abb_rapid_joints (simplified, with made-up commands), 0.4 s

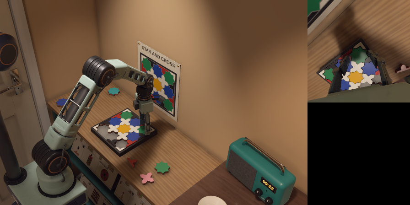R joints 1 38 14 94 -11 49 39, 553 82 50, 0 0 -100, -38 -93 0, 71. Torso joints 313. Base. Camera -295 -927 1241, 52 58 -62, 75 -67 0
MoveAbsJ [1.2,37.7,13.9,94.4,-11.0,49.3,39.2], v10, fine, tool0;
g_MoveTo 70.5;
Set_torso [313.4];
Set_base [0.0,0.0,0.0];

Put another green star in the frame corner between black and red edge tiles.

MoveAbsJ [3.0,35.1,14.2,95.7,-10.4,50.6,37.2], v60, fine, tool0;
